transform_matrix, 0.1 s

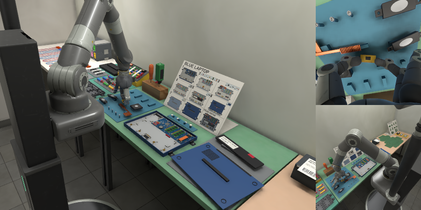R 485 317 22, 0 0 -100, 28 96 0, 33, tips 0 -30 159, 30 122 159, 0 26 160, -30 125 157. Base. Camera -224 -868 737, 56 68 -47, 79 -61 5
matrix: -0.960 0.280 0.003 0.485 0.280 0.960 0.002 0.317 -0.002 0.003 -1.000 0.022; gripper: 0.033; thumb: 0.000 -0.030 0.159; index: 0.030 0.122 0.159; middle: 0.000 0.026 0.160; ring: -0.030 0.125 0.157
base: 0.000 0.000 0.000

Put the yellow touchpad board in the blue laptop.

matrix: -0.969 0.246 0.003 0.473 0.246 0.969 0.011 0.271 0.000 0.011 -1.000 0.042; gripper: 0.018; thumb: 0.000 -0.023 0.156; index: 0.030 0.125 0.157; middle: 0.000 0.014 0.155
